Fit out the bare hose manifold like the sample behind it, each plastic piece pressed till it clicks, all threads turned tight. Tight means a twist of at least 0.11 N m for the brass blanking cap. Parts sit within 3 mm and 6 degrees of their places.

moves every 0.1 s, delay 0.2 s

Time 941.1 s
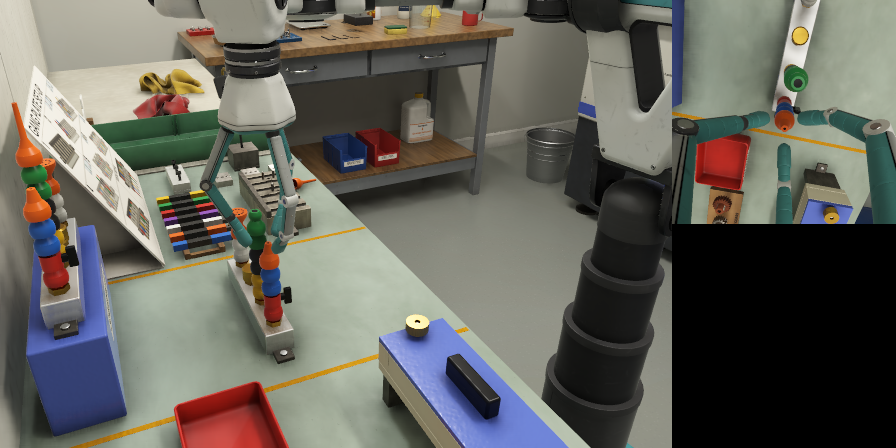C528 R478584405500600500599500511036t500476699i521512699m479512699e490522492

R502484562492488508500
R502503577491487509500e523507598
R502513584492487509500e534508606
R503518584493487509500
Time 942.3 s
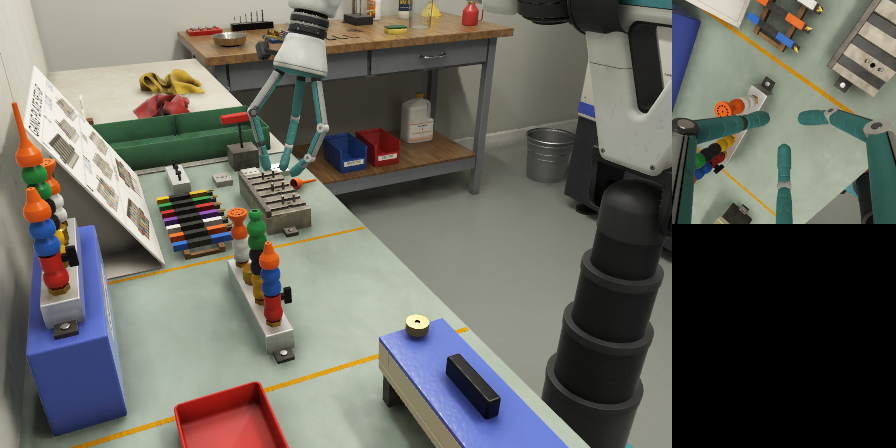C528 R478590470476594474584533542036t500476699i521512699m479512699e534522569

R502524583495490511500
R502525583495490512500e590493526
R501526583496490513500e582500518
R501527582496490513500e576511513
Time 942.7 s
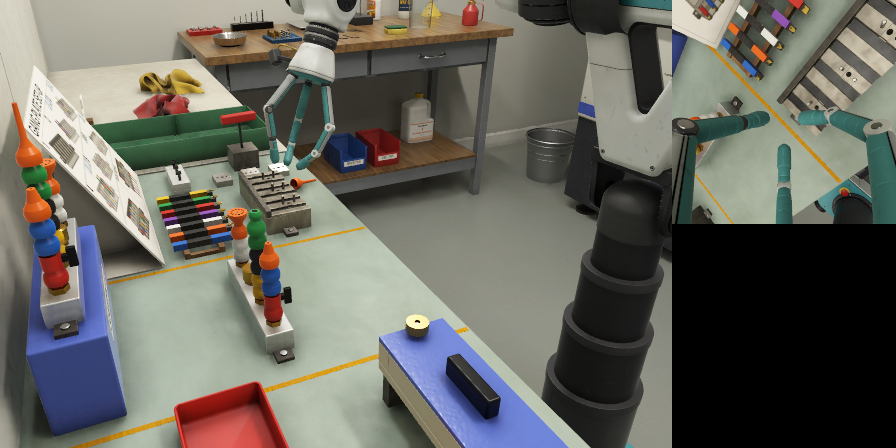C528 R478597495470589465575544549036t500476699i521512699m479512699e563518581

R501528580496490514500e567523507
R502527571496490513500
R502525560497491512500
R502521543497492511500
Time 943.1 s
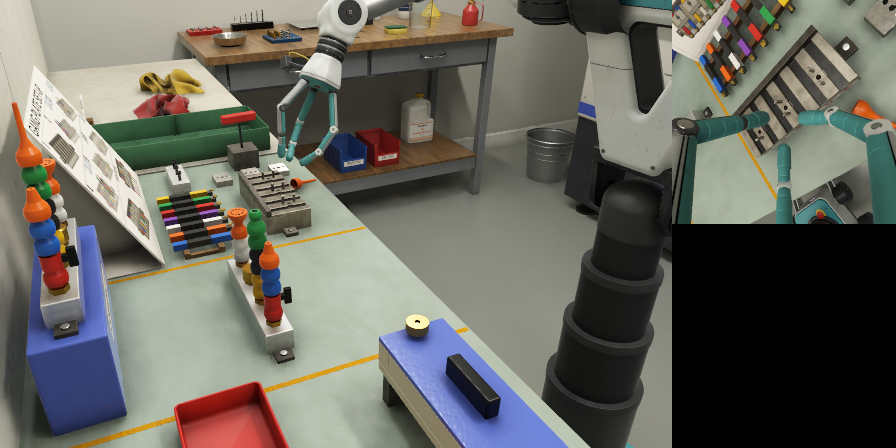C528 R478605519462583458563556554036t500476699i521512699m479512699e585522584

R501517529498493509500
R501511515499495507500
R501506507
hold
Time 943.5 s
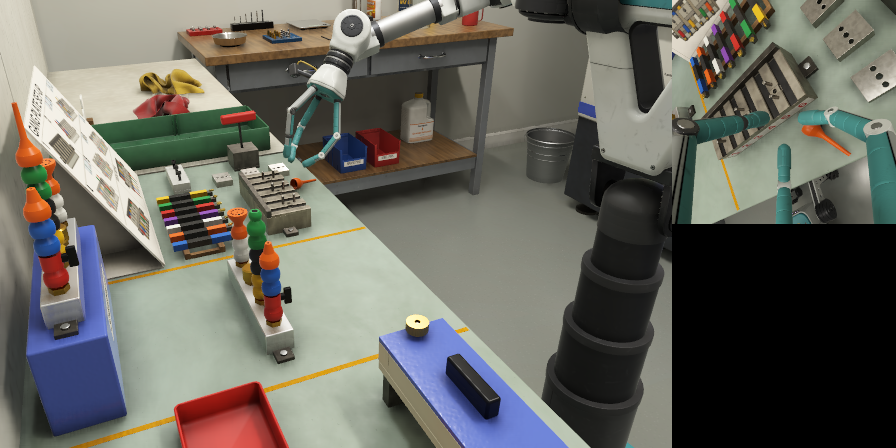C528 R478611531458577452553564556036t500476699i521512699m479512699e594531583

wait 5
R500498498
hold
hold
hold
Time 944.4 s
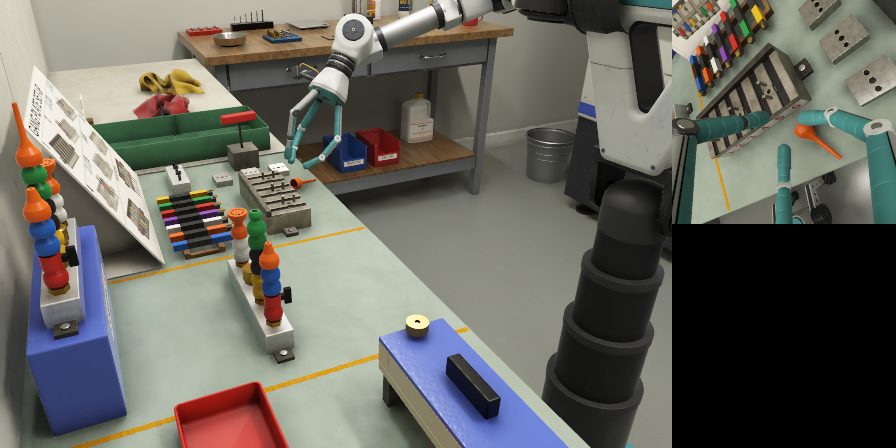C528 R478611531457576452551565557036t500476699i521512699m479512699e595532583

R500504496504500504500
R501510494508501508500
R502514492511501512500
R503516491512501513500
R502517492509500510500e503506499
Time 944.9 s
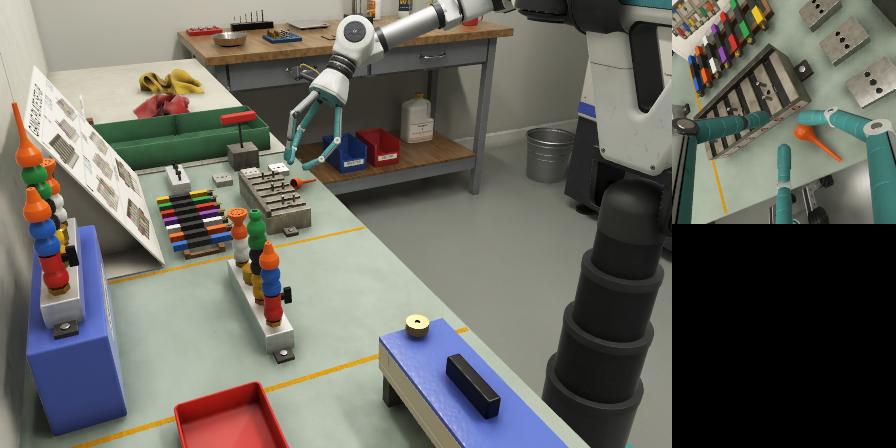C528 R478613531453577456548564560036t500476699i521512699m479512699e596531583

R502519495505500506500e499509499
R500518497e498513499
R500515498e496512499
R500509498
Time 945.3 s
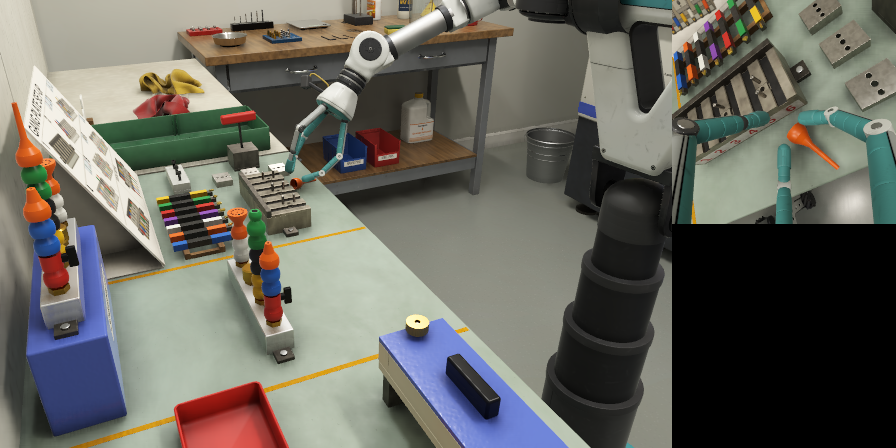C528 R478619530445575463542563565036t500476699i521512699m479512699e596532583

hold
hold
hold
Rt500505500i496498500m503498500
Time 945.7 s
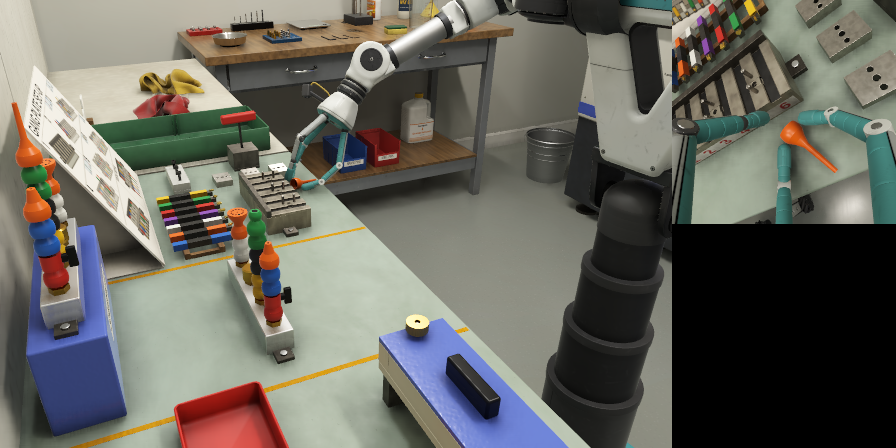C528 R478622529445575463542563565036t500476699i521512699m479512699e596533583

hold
Rt500505500m503498500
R500499499t500503500i497498500m503498500
Rt500502499
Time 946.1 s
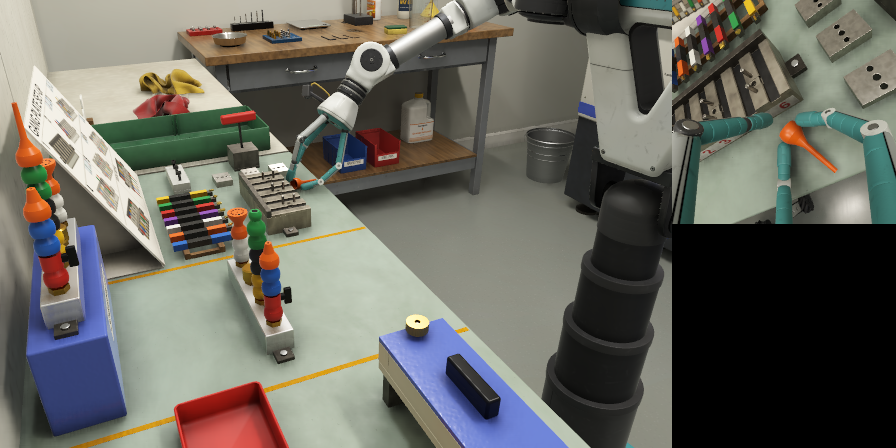C528 R478622530445575463542563565028t500481699i518510699m481511699e596533583

Rt500505498i493496498m507496498
Rt500508497i489494496m511494496
Ri489495496
Rt500505499i488496497m512495497
